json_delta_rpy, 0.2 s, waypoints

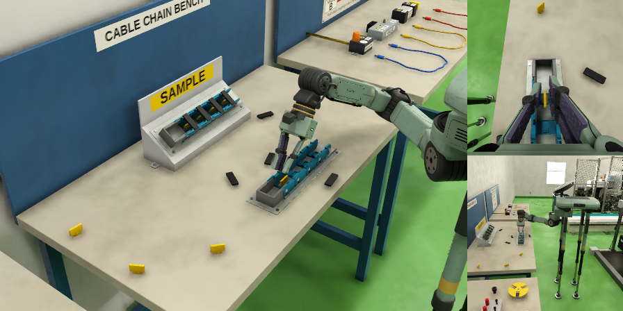R 577 246 83, -9 57 -82, 99 15 0, 14. Base. Camera -205 1179 930, 60 -57 -56, -69 -72 0

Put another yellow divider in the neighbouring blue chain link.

{"arm": {"position": {"x": -7.9, "y": 35.2, "z": 10.0}, "rotation": {"roll": 0.0, "pitch": 0.0, "yaw": -4.3}, "grip": 0.20}}
